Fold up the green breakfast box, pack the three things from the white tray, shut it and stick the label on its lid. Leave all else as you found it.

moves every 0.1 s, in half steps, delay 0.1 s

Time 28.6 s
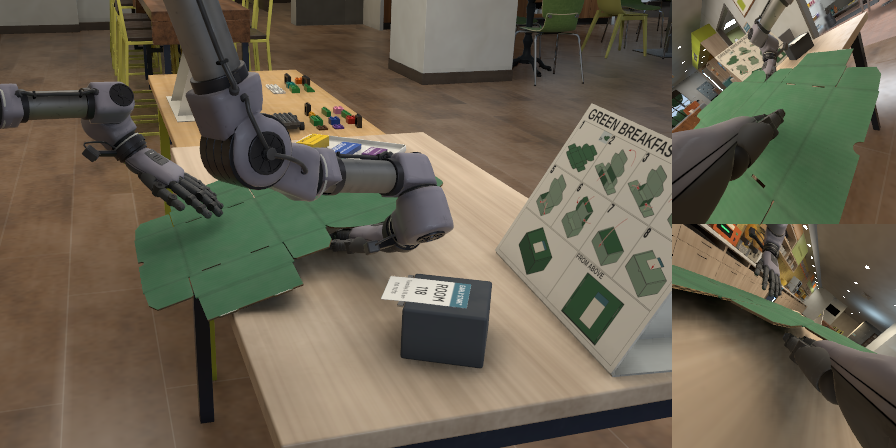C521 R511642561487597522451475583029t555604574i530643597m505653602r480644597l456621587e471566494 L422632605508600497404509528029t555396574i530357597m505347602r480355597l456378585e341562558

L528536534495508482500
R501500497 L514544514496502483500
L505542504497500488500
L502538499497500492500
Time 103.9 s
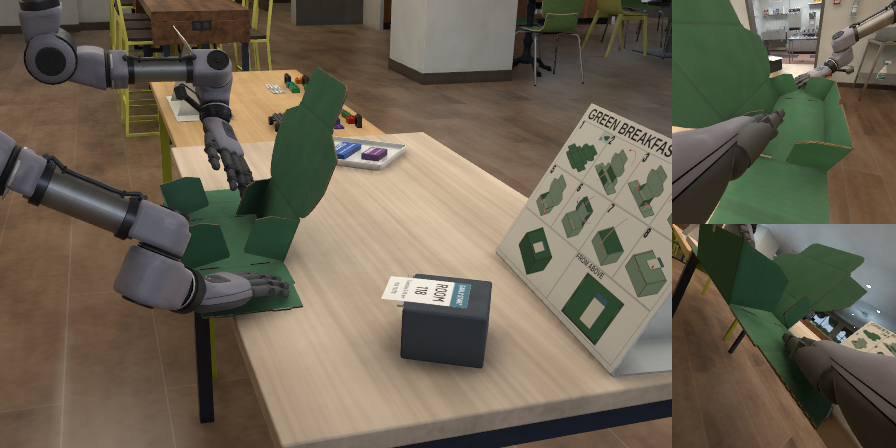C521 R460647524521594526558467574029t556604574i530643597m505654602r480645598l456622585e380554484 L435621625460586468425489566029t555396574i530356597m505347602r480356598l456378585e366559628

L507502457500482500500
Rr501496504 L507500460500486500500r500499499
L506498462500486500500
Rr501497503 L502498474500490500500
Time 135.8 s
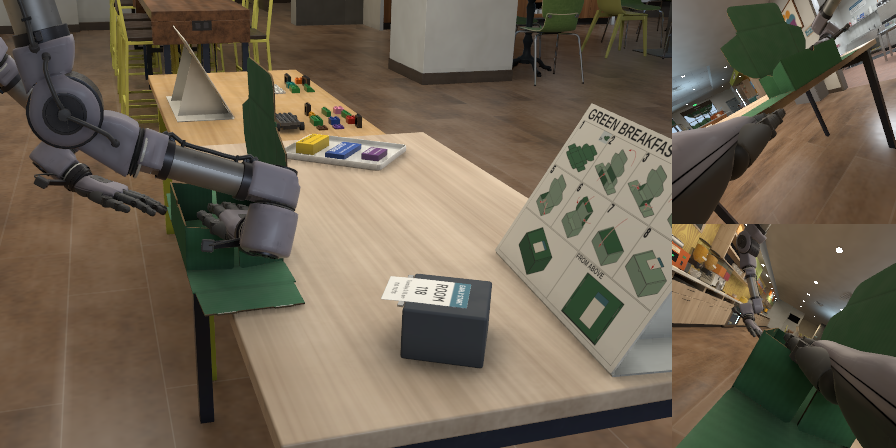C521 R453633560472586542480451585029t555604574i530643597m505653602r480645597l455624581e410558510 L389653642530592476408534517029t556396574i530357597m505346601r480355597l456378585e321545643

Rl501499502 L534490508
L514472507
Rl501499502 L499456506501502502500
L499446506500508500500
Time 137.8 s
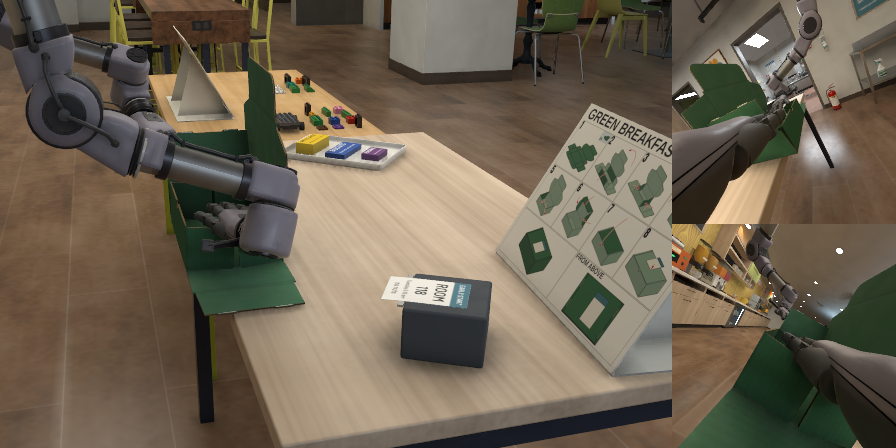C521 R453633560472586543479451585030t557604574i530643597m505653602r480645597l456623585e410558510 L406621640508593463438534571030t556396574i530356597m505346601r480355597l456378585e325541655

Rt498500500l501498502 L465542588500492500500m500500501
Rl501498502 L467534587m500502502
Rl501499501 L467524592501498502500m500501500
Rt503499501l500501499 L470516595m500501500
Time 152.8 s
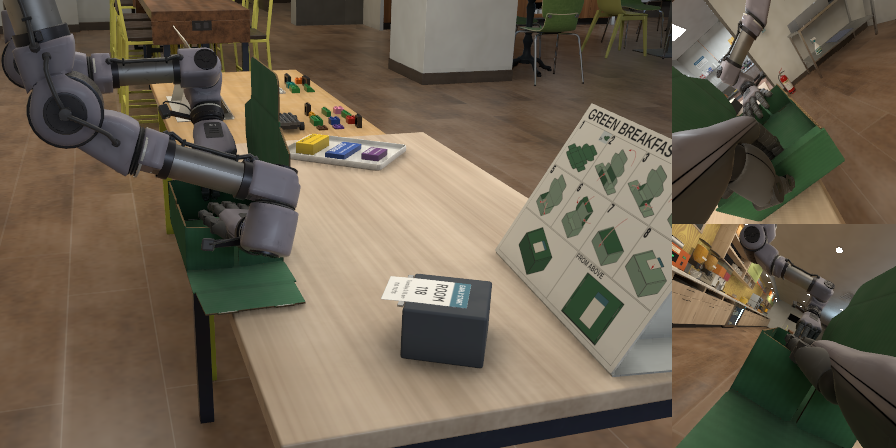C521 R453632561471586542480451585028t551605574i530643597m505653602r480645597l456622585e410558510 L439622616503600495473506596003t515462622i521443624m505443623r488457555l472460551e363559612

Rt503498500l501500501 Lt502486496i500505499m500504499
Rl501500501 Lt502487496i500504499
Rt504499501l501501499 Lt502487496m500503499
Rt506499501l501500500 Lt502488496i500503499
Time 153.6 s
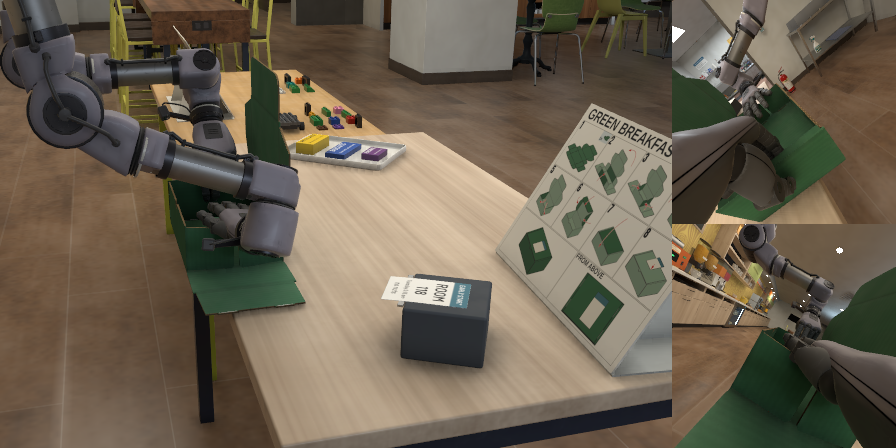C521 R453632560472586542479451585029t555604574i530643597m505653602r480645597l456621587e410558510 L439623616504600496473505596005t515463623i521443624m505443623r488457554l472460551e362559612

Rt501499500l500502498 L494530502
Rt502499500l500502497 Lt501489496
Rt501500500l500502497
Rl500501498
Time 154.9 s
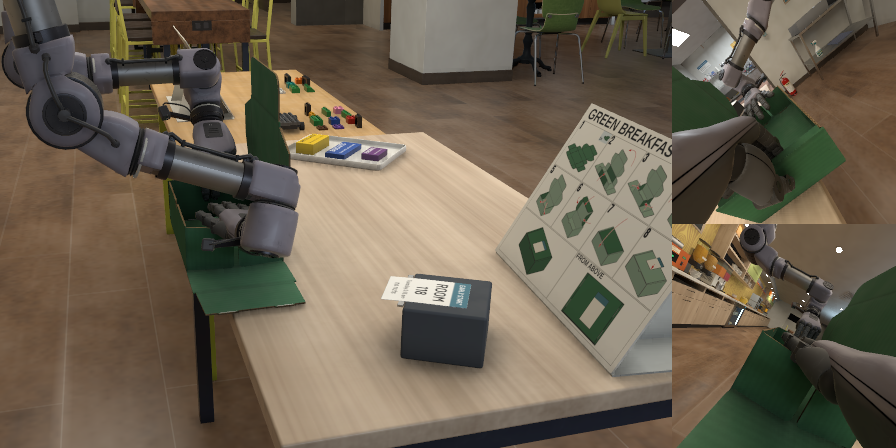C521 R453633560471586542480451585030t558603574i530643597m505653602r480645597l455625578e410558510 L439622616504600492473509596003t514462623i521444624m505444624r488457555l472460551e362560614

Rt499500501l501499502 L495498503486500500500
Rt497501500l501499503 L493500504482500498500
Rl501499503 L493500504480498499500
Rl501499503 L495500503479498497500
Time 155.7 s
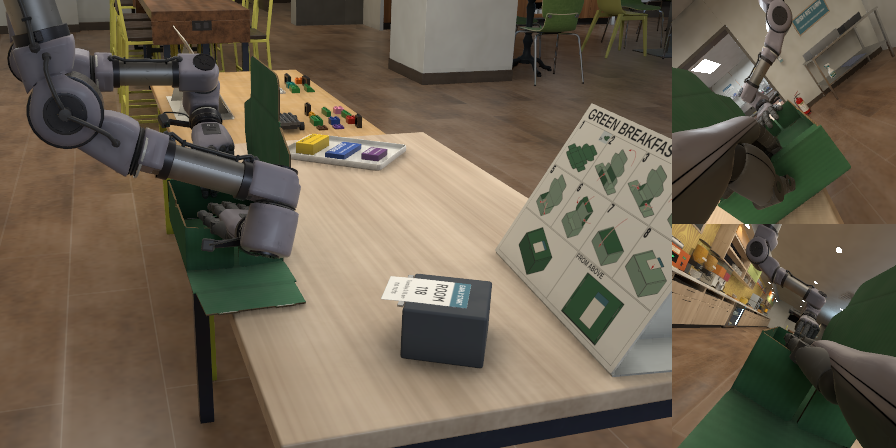C521 R453632560471586542480451585028t552605574i530643597m505653602r480645597l455624582e410558510 L439621616509595469475532591003t514463623i521444624m505444624r488455558l472460551e360559626

Rl501499502 L497498499504498502500
Rl501498503 L497498499513498506500
Rt501499501l501498503 L498500497516498509500
Rl501498503 L498502497516498509500
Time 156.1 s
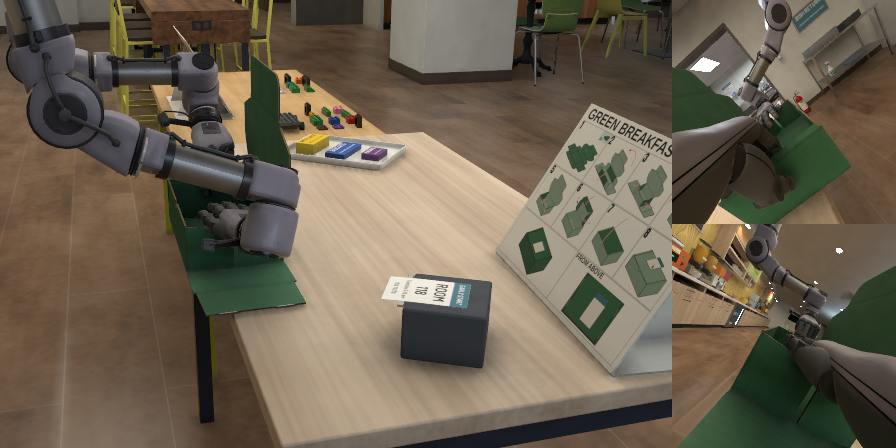C521 R453632560471586542480451585028t552605574i530643597m505653602r480645597l456622585e410558510 L439621616509596474474527593003t514462623i521444624m505444624r488456556l472460551e360559625

Rt502499501l501499502 L496502498517498508500
Rl501499501 L498500497517500508500
Rl501500501 L498502497517500508500
Rt502500500l501500500 L497502499514500507500
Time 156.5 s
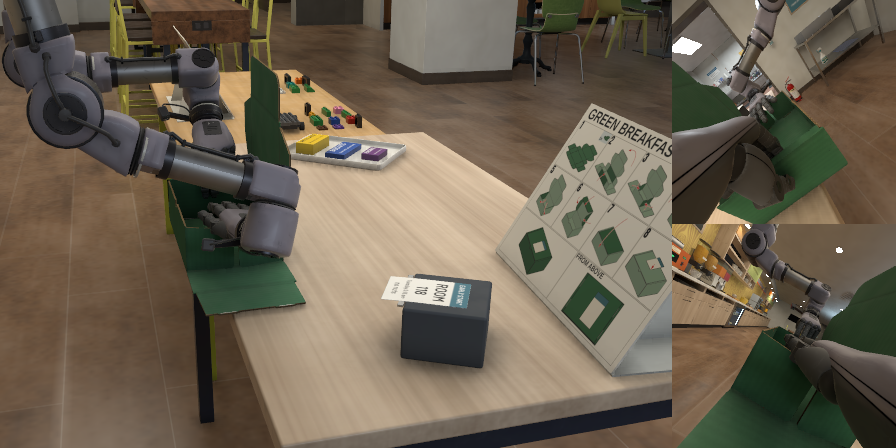C521 R453632560471586542480451585029t553604575i530643597m505653602r480645597l456621587e410558510 L439621616505599487473514595003t514462623i521444624m505444624r488457555l472460551e361559618

Rl501500500
Rt504499500l502496504
Rl501501498
Rt501499501l500503496
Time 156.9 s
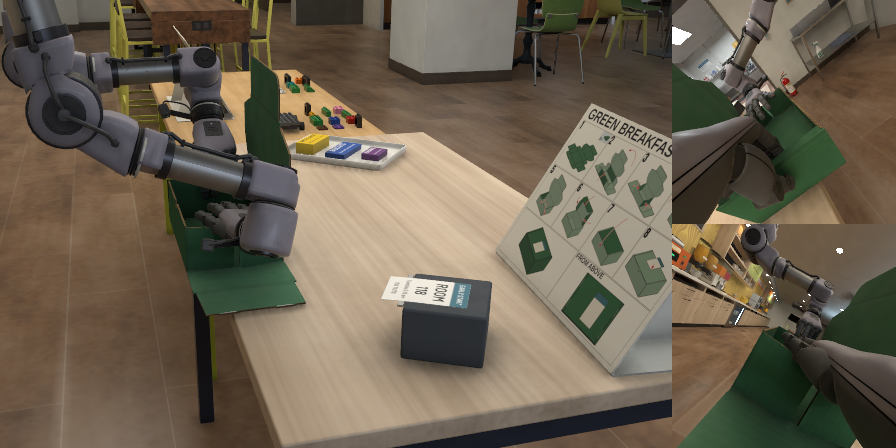C521 R453632560472586542479451585030t557603574i530643597m505653602r480645597l457618591e410558510 L439621616503600492472509596003t514462623i521444624m505444624r488457555l472460551e362559614

Rl500505494 L496504501501500502500
Rt501499501l500504495 L496508501504500502500
Rl500503495 L496510501504500502500
Rl500503495 L497512499504500502500
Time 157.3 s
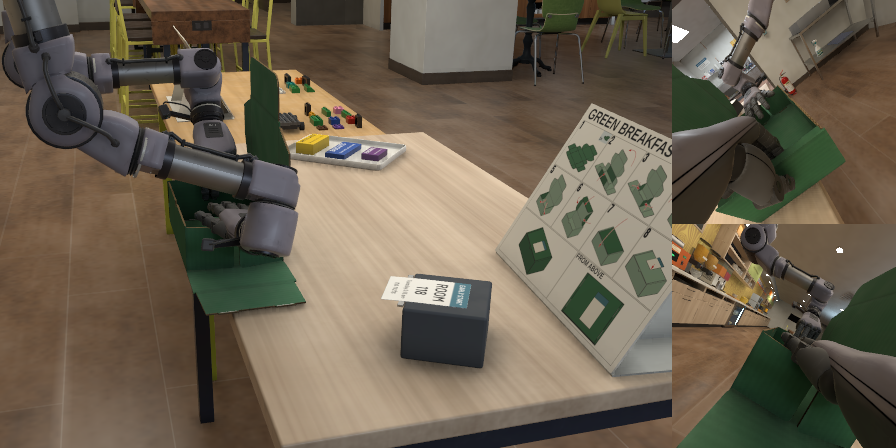C521 R453632560472586542479451585030t558603574i530643597m505653602r480645597l456620588e410558510 L439622616502600493472507596003t514462623i521445624m505445623r488457555l472460551e362559613

Rl500503495 L496514501
Rt499500500l500502495
Rl500502495
Rt498500500l501500498
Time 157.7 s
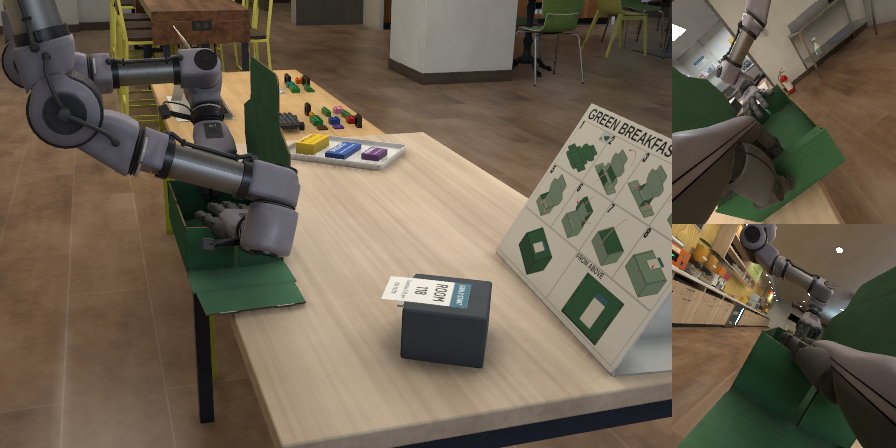C521 R453632560472586542480451585030t557604574i530643597m505653602r480645597l456623584e410558510 L439622616502600495473506596003t514462623i521445624m505445623r488457555l472460551e363559612

Rt499500501l500502496
Rt499500501l501500500 Lt506461477m500516491
Rt499500501l501500501 L496514501t505468484i499514494m500512494
Rt501500500l501499502 L496518501t504474488i499510496m500509496
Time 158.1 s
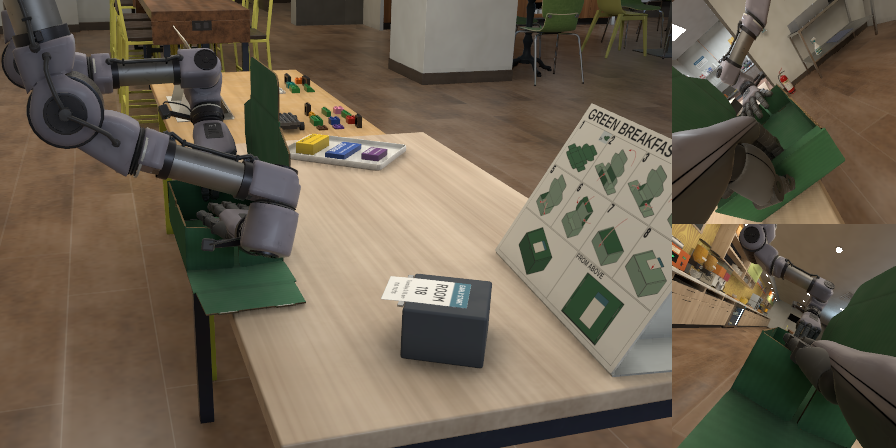C521 R453632560471586542480451585029t554604574i530643597m505653602r480645597l455623581e410558510 L439622616502600495473506596003t514462623i521445624m505445623r488457555l472460551e363559612

Rl501499502 L496520501t503478491i499508497m500507497
Rt502499500l501499502 L496524501t503481492i499507497m500506497
Rt501499501l501499502 Lt502483494i500506498m500505498
Rt500499501l501499502 Lt502484494i500505498m500504498
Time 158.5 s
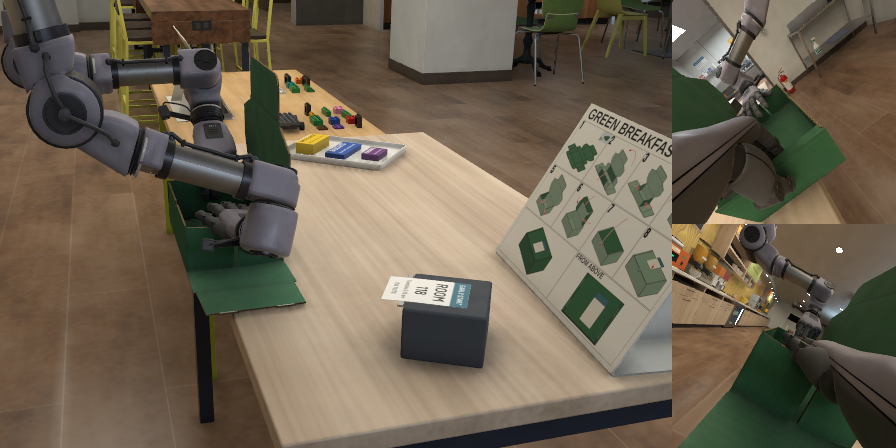C521 R453633560471586542480451585029t556604574i530643597m505653602r480645597l456623583e410558510 L439622616503600495473506596004t515463623i521444624m505444623r488457554l472460551e363559612

Rl501499502 Lt502485495m500504499
Rl501499502 L494524502499498506500i500504499
Rt501500500l501501500 Lt501486496m500503499
Rl501500501
Rl501499501 Lt501487496
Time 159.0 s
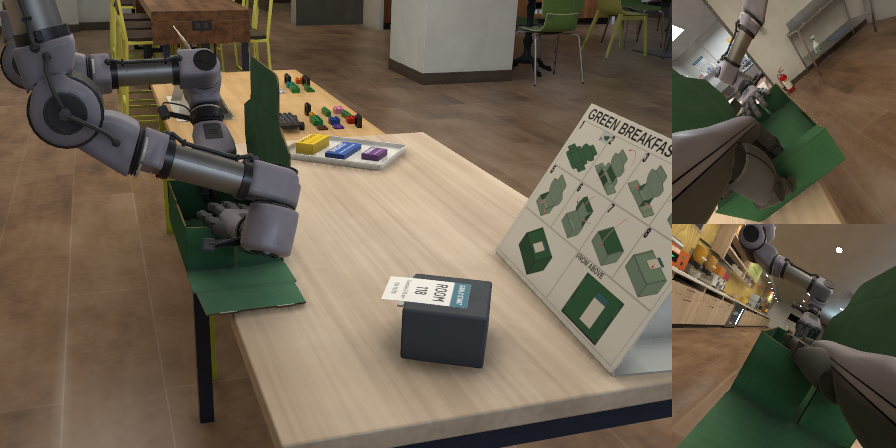C521 R453632560471586542480451585029t555604574i530643597m505653602r480645597l456622585e410558510 L439623616504600496473505596005t515463624i521444624m505444624r488457554l472460551e362559612

Rl501499502 L494526502
Rt500499501l501499501 L494528502
Rl501499501 L494530502
Rt500500501l501500500
Rl501500500 L494530502
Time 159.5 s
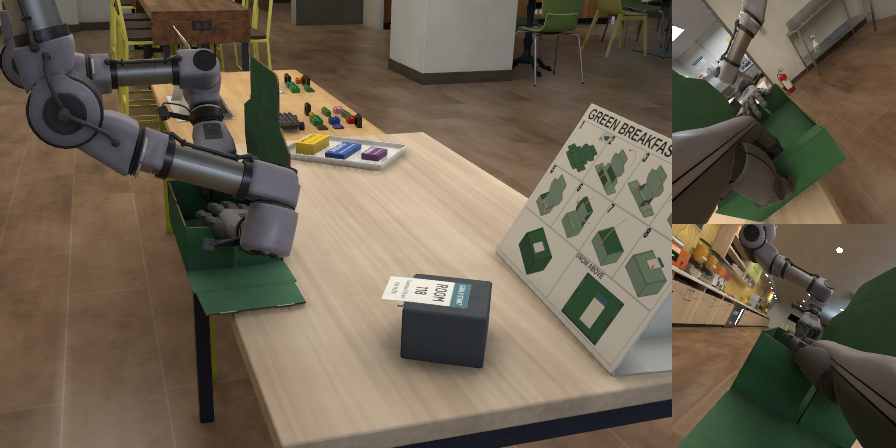C521 R453632560472586542480451585029t555604574i530643597m505653602r480645597l456621586e410558510 L439623616504600496473505596005t515464624i521444624m505444624r488457554l472460551e362559611

Rl501500500
Rt500500501l501500501
Rt499500501l501500501
Rt499500501l501500501
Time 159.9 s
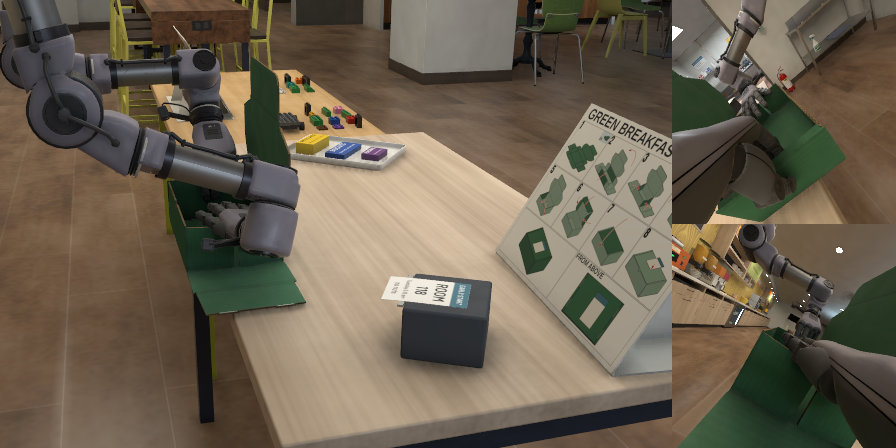C521 R453632560471586542480451585030t557604574i530643597m505653602r480645597l456622585e410558510 L439623616505600496473505596005t515464624i521444624m505444624r488457554l472460551e362559611

Rt500500501l501500500 L494532502
Rl501501499
Rl501499501 L494534502
Rt499500500l501500499
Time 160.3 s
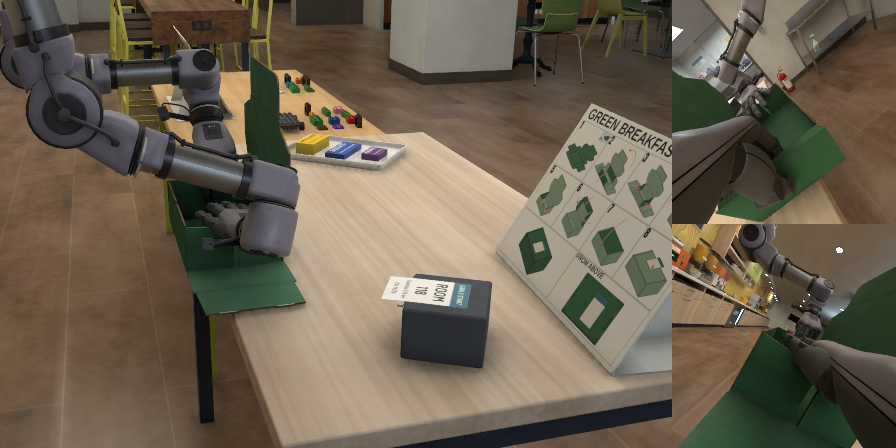C521 R453632560472586542479451585030t556604575i530643597m505653602r480645597l456622586e410558510 L439623616505600497473505596005t515464624i521444624m505444624r488457554l472460551e362559611

Rl501500499
Rl501501498
Rt501500500l501502497
Rl500502497
R485518496497502514500t500500501l500502496
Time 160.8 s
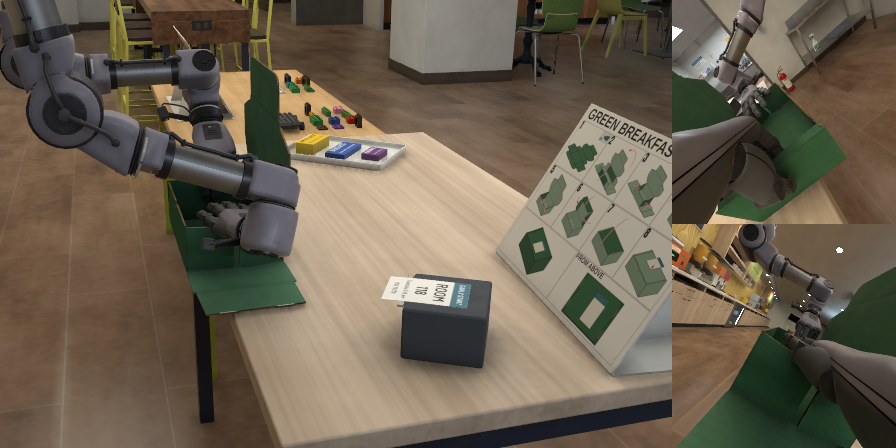C521 R453632560472586542479451585029t555604574i530643597m505653602r480645597l456620588e410558510 L440623616505600497473504596005t515464624i521444624m505444623r488457553l472460551e362559611

R482512495494502521500t501500500l500502496
R481510496495500525500l500503495
R481508496494500528500t502499500l500503494
R482506495493500529500l500504493
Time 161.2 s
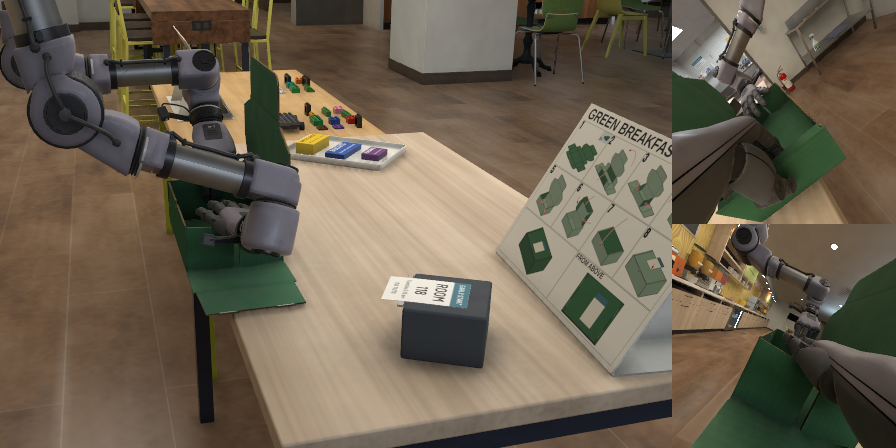C521 R452631560465585541483452586029t556604574i530643597m505653602r480645597l456621587e410558510 L440623616505600497473504596005t515464624i521444624m505444623r488457553l472460551e362559611

R482506495493500529500t499500500l500504493
R483508497495500525500l500503494
Rl500504493
Rl500503493
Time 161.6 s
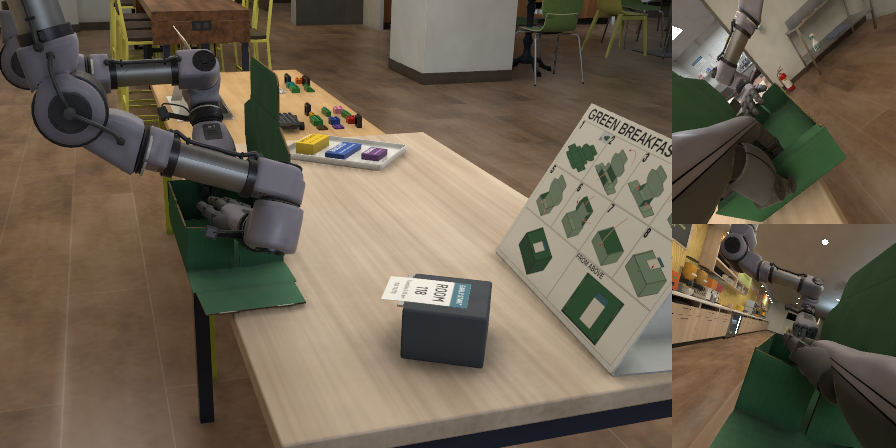C521 R451630560457582538488453587029t555604574i530643597m505653602r480645597l455624583e412558511 L440623616505600497473504596005t515464624i521444624m505444623r488457553l472460551e362559611

Rl500503493
Rl500503493 Lt501489496i500503499m500502499r500500502
Rl500503493 L494528502t500495499i500501500m500501500r500500501
Rl500502494 L494520502t500500501i500499500m500499500r500500501
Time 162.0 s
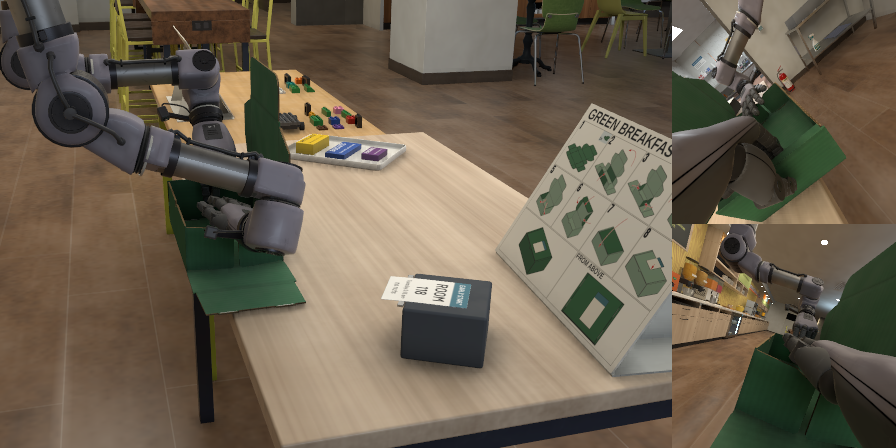C521 R450630560457582538488453587029t555604574i530643597m505653602r480645597l454627578e412557511 L440623616505600497473504596005t515464624i521444624m505444623r488457553l472460551e362559611

Rl501501496 L494514502t500501500
Rl501501497 L494506502i500499500m500499500r500500501
Rl501500497 L496500501t500500499i500499500m500499500
Rl501500497 L494494499t500501499i500498500m500498500
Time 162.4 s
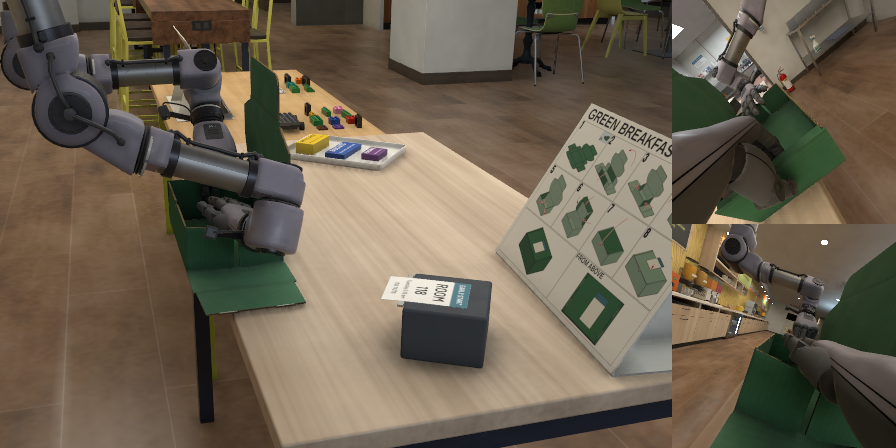C521 R451630560457582538488453587029t555604574i530643597m505653602r480645597l454628577e412558511 L439623616503600496473505596009t515467624i521443625m505443624r488457554l472460551e363559611

Rl501500498 L496494498t500504500i500496500m500496500
Rl501500498 L497498499
Rl501500498 Lt500502500i500498499m500498499
Rl501501497
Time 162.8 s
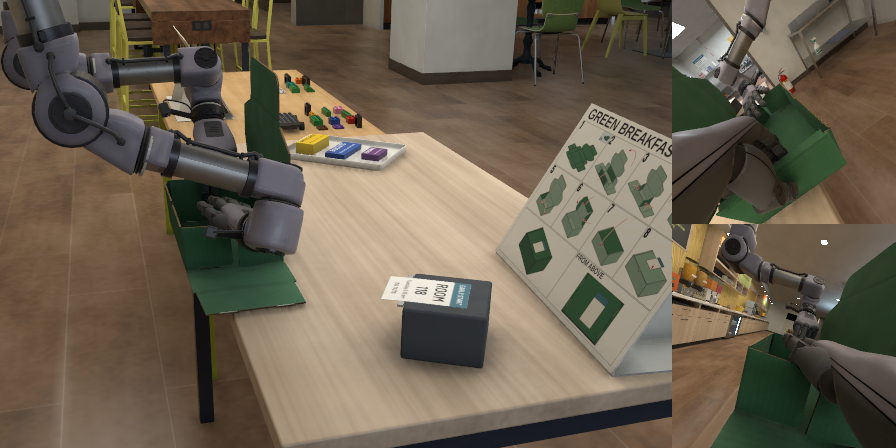C521 R450629560457582538488453587029t555604574i530643597m505653602r480645597l455627578e412558511 L439621616501600495472505596017t515470624i522438625m505438624r488457554l472460551e363559611

Rl501501497
Rl501501497 Li500501500
Rl501501497 Lm500501500
Rl501501497 Li500502500
Rl501501497 Lm500502500
Rl501501497 L496504501i500502500
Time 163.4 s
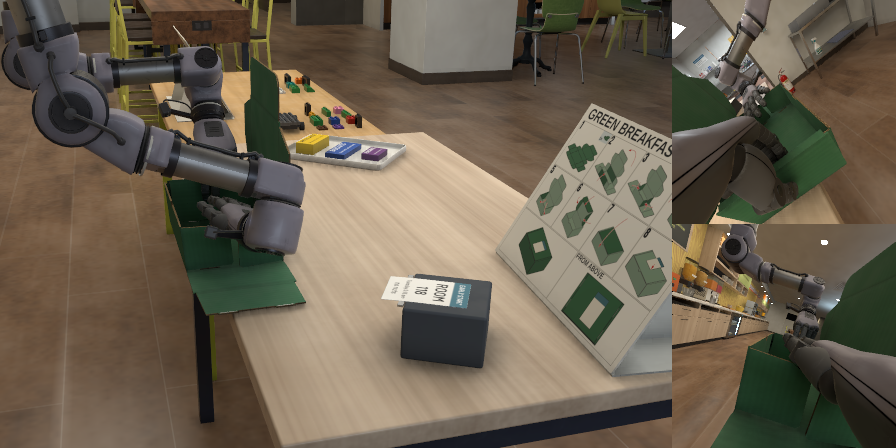C521 R450629560457582538488453587029t555604574i530643597m505653602r480645597l455627579e412557511 L439621616501600495472505596018t515470624i522437624m505437624r488457554l472460551e363559612

Rl501501496 Li500502500
Rl501501496
Rl501501496 Li500502500
R489512498l501501497 Lm500501500
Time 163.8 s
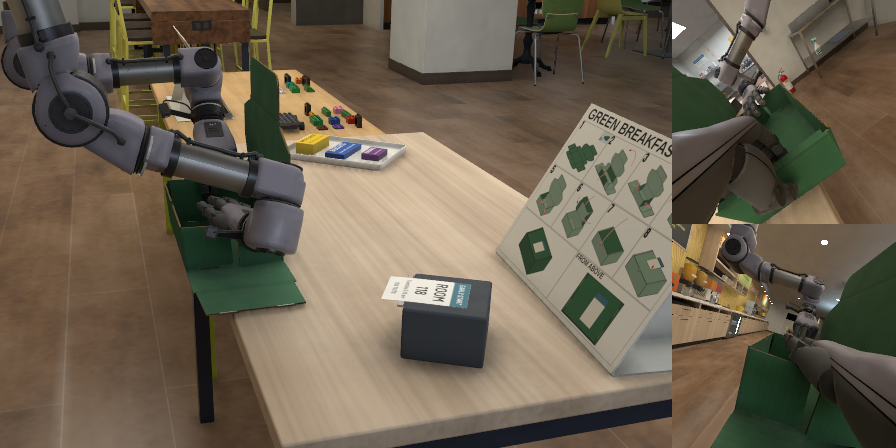C521 R450630560457582538488453587029t555604574i530643597m505653602r480645597l455627579e412557511 L439622616501600495472505596017t515470624i522438625m505438624r488457554l472460551e363559612

R489504498l501501497
R489494498l501501497
R490486499l501501496 Lm500501500
R496484501l501501496 Li500501499
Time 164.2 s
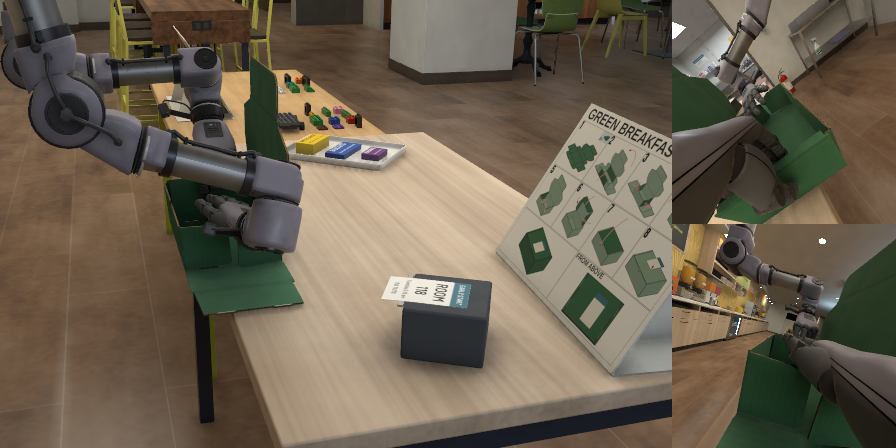C521 R449628559455581537489453588029t555604574i530643597m505653602r480645597l455627579e411558510 L439622616501600495472505596016t515470624i522439625m505439624r488457554l472460551e363559612

R500490500l501499501
Rl501498503 Lt501499500
R500500500l501498503
Lt501498500
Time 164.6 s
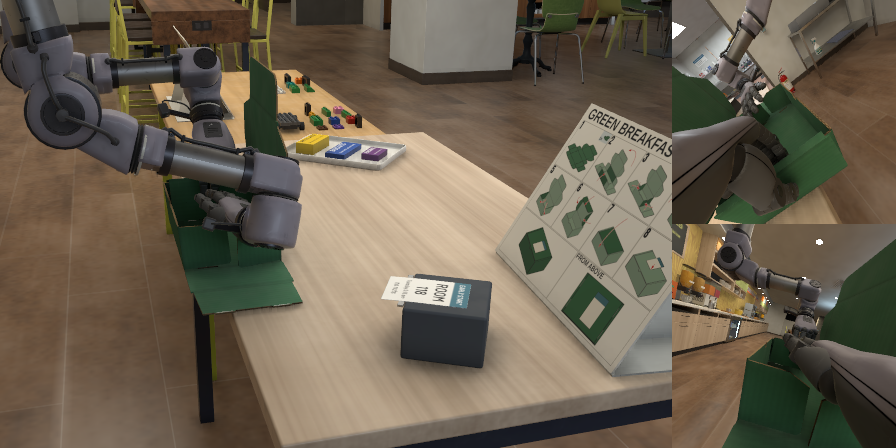C521 R449626559453580537491453588029t555604574i530643597m505653602r480645597l455624584e410558510 L439622616501600495472505596017t515471624i522439624m505439624r488457554l472460551e363559612

hold
Lt500496499i500499500m500500501r500502506l501502506
L498500501t502479493i499507498m500507497r500503510l501503507
L498500504497500499500t504464484i499515495m500515493r500501506l500501504
L498500504494500499500t505461479i498520492m500519490r500499500l500499498
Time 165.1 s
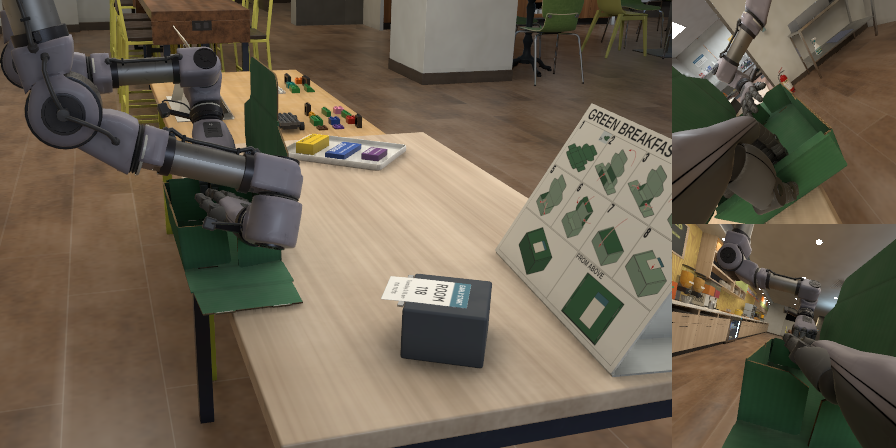C521 R449626559453580537491453588029t555604574i530643597m505653602r480645597l456623585e410558510 L438622616501600495472505596013t515467623i522439624m505439624r489459560l473462556e363559612

L496500505494498499500t504468482l500500498
L496500505496498498500t504468482i498520491m500516492r500499497l500500498
L496498505496500498500t504468482m500517491l500499498
L498498504497500499500r500499497l500499498
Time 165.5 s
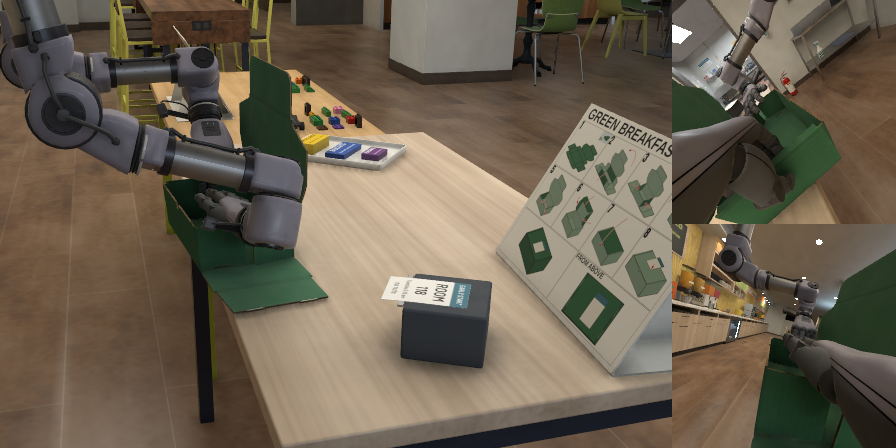C521 R449626559453580537491453588029t555604574i530643597m505653602r480645597l456623585e410558510 L438621617503600492472509595003t516460622i521442624m505443623r488458559l473462554e361559614

Ll500499498
hold
hold
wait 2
L503500498
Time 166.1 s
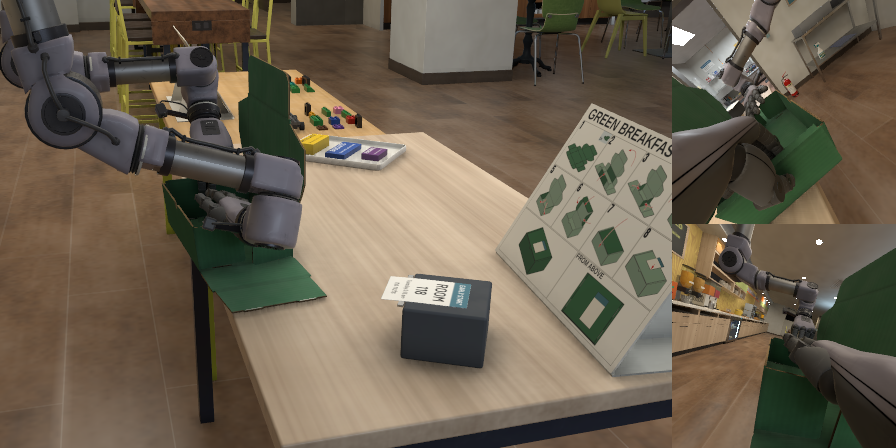C521 R449626559453580537491453588029t555604574i530643597m505653602r480645597l456623585e410558510 L437621617503600490472510595003t516461622i521442624m505444623r488457557l472460552e361559616

hold
hold
hold
R529484471496494486500
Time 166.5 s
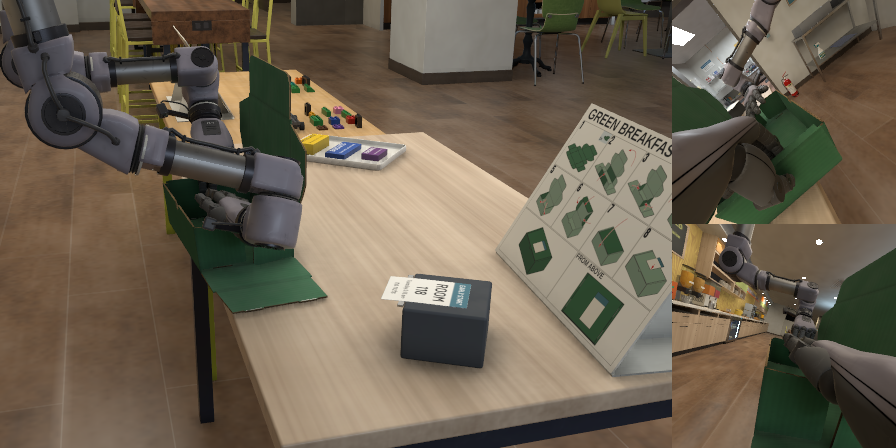C521 R449626559453580537491453588029t555604574i530643597m505653602r480645597l456623585e410558510 L438621617503599490472510595003t516461622i521442624m505444623r488457557l472460552e361559615

R557468441494490473500
R555474427491504472500
R534490429488522479500
R523498430488530482500
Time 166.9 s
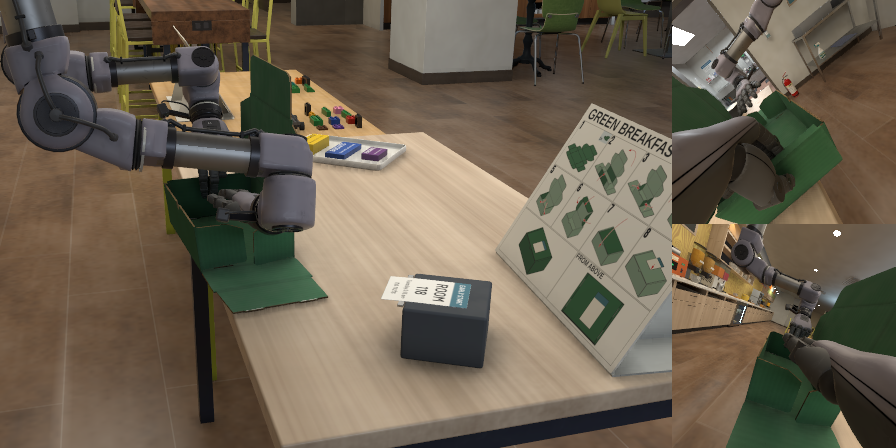C521 R459622547467589533484461591029t555604574i530643597m505653602r480645597l456623585e410557502 L438621617503599490472510595003t516461622i521442624m505444623r488457557l472460552e361559615

R525496430489530481500
R528494431489530481500
R526500435491532482500
R523520448487532484500
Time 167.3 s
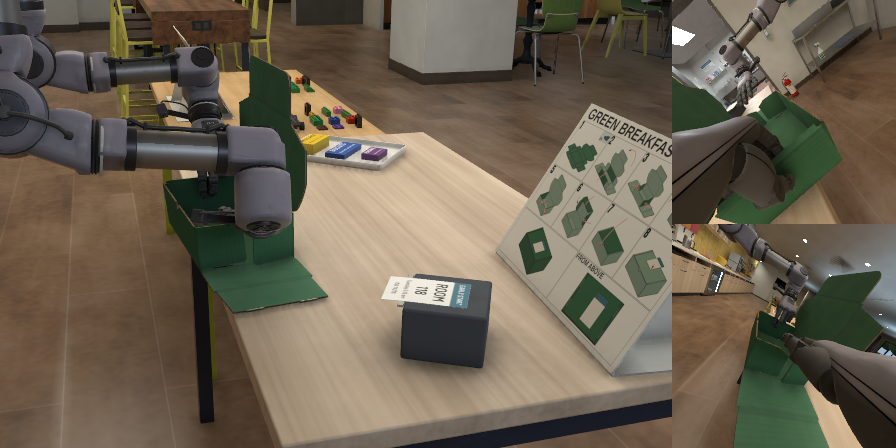C521 R466621531488595530501470595029t555604574i530643597m505653602r480645597l456623585e401555485 L438621617503599490472510595003t516461622i521442624m505444623r488457557l472460552e361559615

R522540468485532488500
R522552483485534488500
R520560487484532491500 Lt503468482i498520490r500500499l500499499
R512562492489520495500
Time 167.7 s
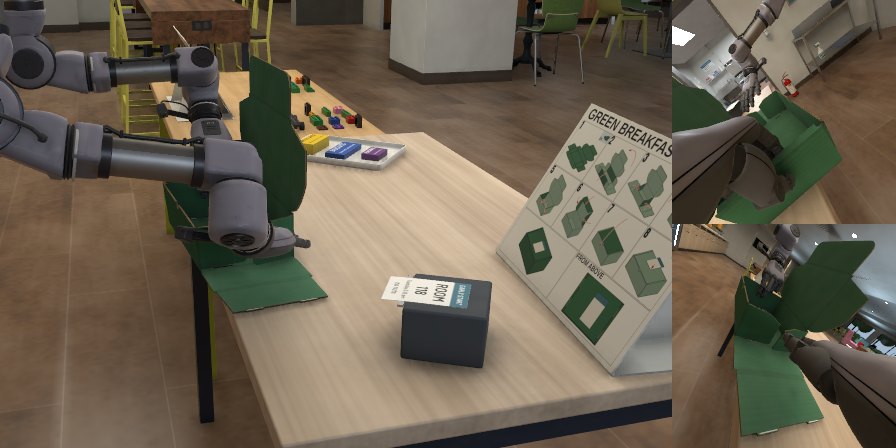C521 R471630524502598520523480595029t555604574i530643597m505653602r480645597l456623585e395554481 L438621617503599490472510595003t516461622i521442624m505444623r488457556l472460552e361559615

R504558499496508498500
R503550501
R500538500
R500532500
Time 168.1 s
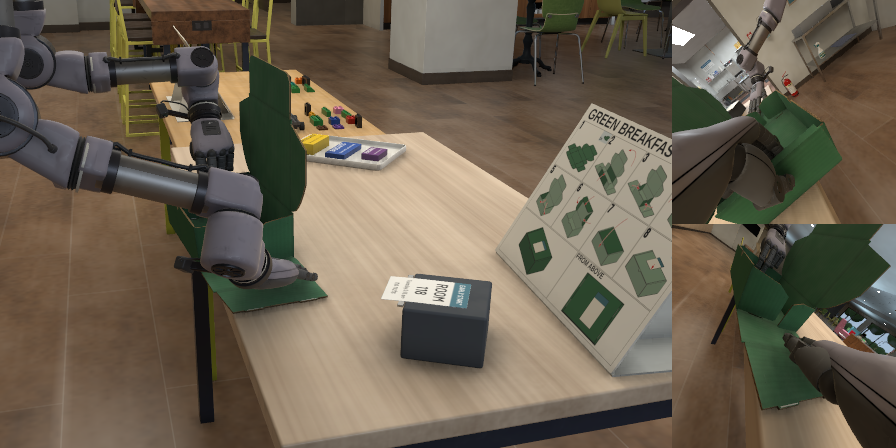C521 R473642523505598517529482594029t555604574i530643597m505653602r480645597l456623585e397556486 L438621617503600490471510595003t515461622i521442624m505444623r488457556l472459551e361559615

R497530499
R486522497497504499500r500499502
R474516493494508502500i500497503m500496505r500497504
R464512490493508504500r500497504
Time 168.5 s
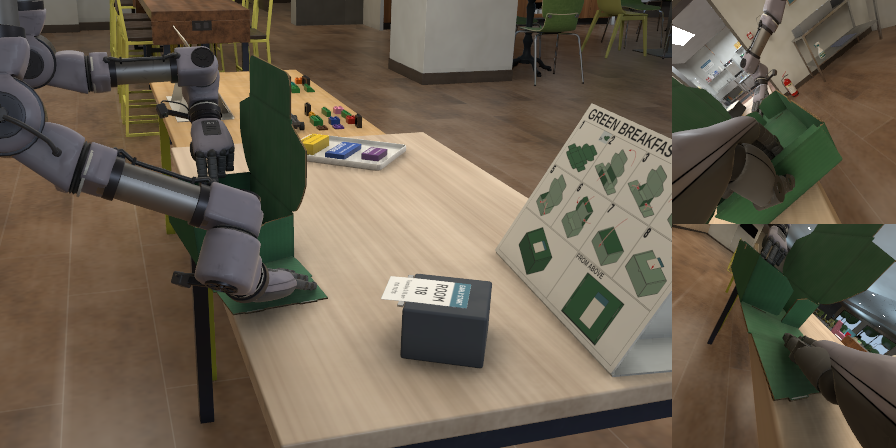C521 R472645523507598519531479593033t555604574i531646593m505658596r480648594l456623585e399556487 L438621617503600490472510595003t515461622i521442624m505444623r488457556l472459551e361559615

R458512487493508504500m500493509r500497504
R458512487493508504500i500497504m500492510
R461512488493506504500m500491511r501496505
R472512490m500492509
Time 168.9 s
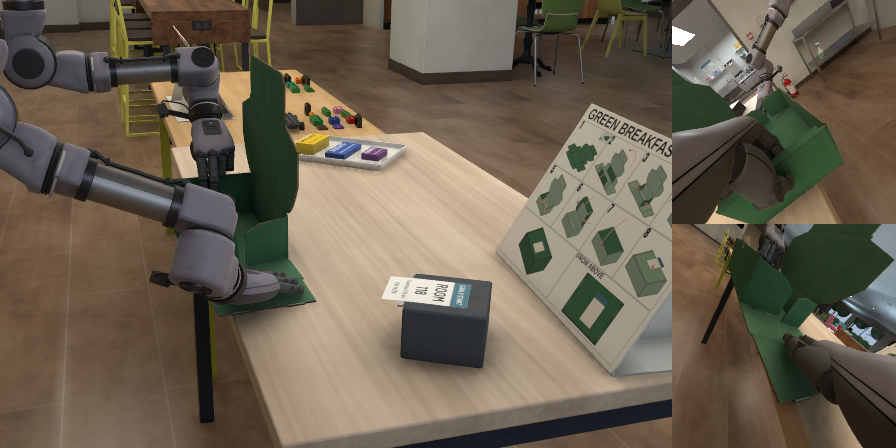C521 R466645521508598519538479590033t555604574i531646593m505658596r479648593l456623585e391555485 L438621617503600490472510595003t515461622i521443623m505444623r488457556l472459551e361559615

Ri499495506m500492510r501495505
Ri499495507m500491511r501495506
Rm500489513r501493507
Ri499493508r501493507 L497500499497500499500t505468483
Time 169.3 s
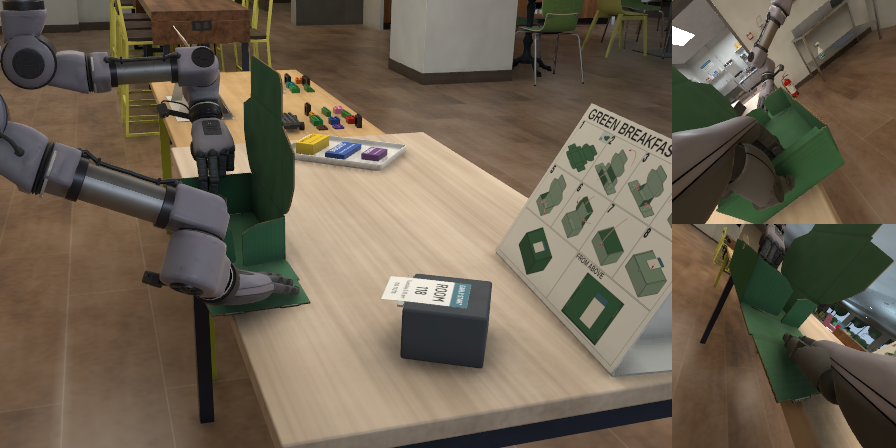C521 R465645521509598519539479590033t555604574i531646594m505658597r480647594l456623585e389555484 L438621617503600490472510595003t515461622i521443623m505443623r488457556l472459551e361559615

R487514494i499495506m500489513r501493508 L497500502488498496500
R483518492m500488513r501493507 L497500502478498493500
R481520493i499495506m500489512 L495502503476498492500
R480522492r501493507 L495502503473498492500
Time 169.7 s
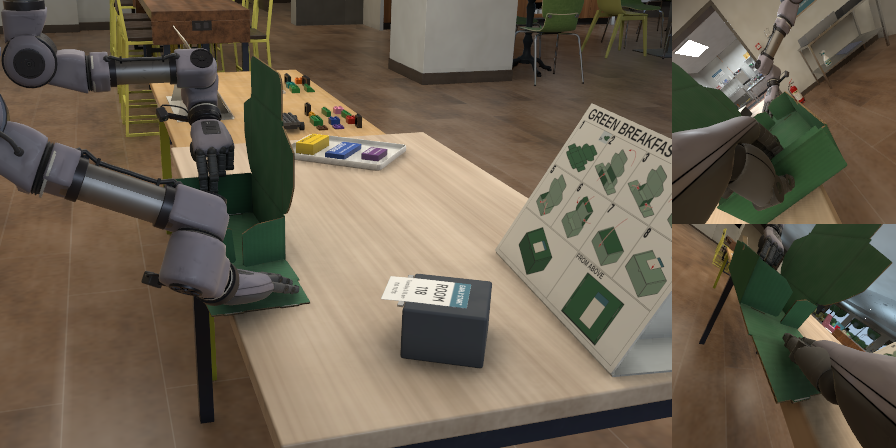C521 R465645521509597520539478589032t555604574i531645595m505657598r480646596l456623585e389555483 L438621617506598480472521594003t515461622i521443623m505443623r488457556l472459551e360559620

Rm500488513 L495502503473498492500
Rm500487514r501491510 L495500503471498493500
Rm500486514 L496500501471498493500t505469483i498520490m500519488
Ri499494507m500485515r501493508 L496502501476498492500
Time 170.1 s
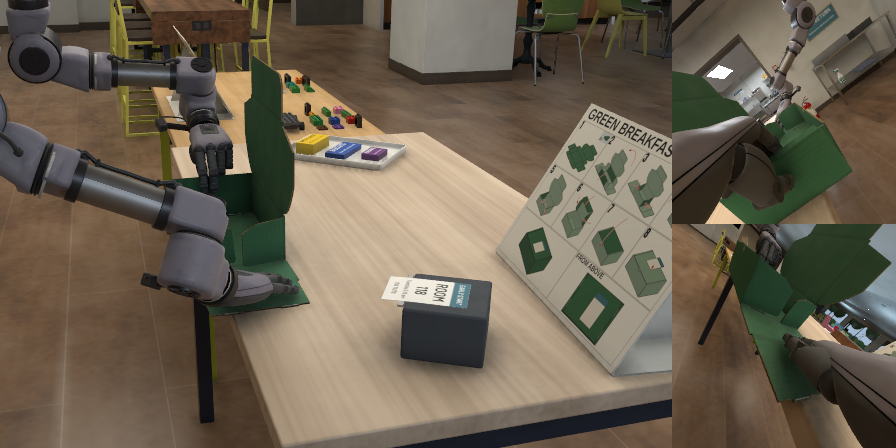C521 R464645521510597521539477589032t555604574i531645595m505657598r480646596l456623585e389554483 L438621618512591462472540587003t515460622i521442624m505442624r488457556l472459551e358559630

Rm500484515r501492508 L496500498494498499500
Ri499494506m500483516r501492509 L498500494513500506500t505470485i498522489
L497500492522500507500
Ri499493506 L497498492526500509500
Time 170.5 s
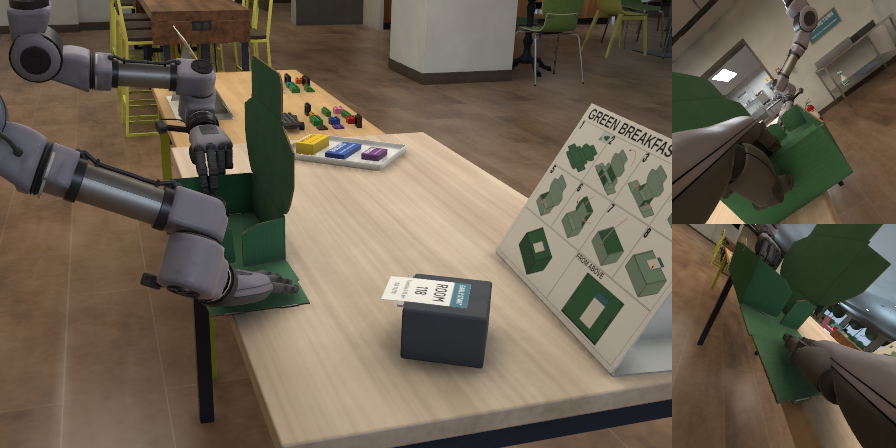C521 R464645521510597521539477589031t555604574i530644596m505655599r480645597l456623585e389554483 L439621618512592463472539588003t514460622i521442624m505442624r488457555l472459551e359558632

Ri499492507 L497500492527500511500
Ri499492508m500483516 L497502492528500510500
Ri499492508 L497502492528500510500
Rm500483516 L497500495524500511500
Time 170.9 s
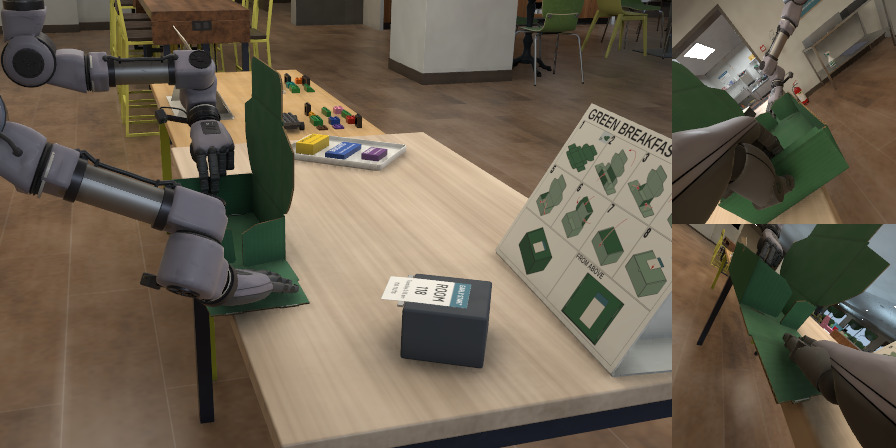C521 R464645521510597521539476589030t555604574i530643596m505655600r480645597l456623585e389554483 L439621617507598482470519593003t514461623i521444624m505443623r488457555l472459551e359559622

Rm500483517 L498500497516500506500t506468483i498519490
Ri499492508m500482517 L496500498
hold
Ri499492508m500481517
